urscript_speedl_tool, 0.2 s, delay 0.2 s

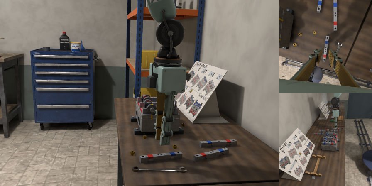R 90 337 804, -1 100 1, 28 1 -96, 32. Base. Camera 427, 1 23 97, 100 -3 0

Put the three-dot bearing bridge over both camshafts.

speedl(in_tool([0.000, 0.002, 0.012, 0.02, -0.01, 0.00]), a=5)
rq_move(209)
set_base([0.000, 0.000, 0.00])
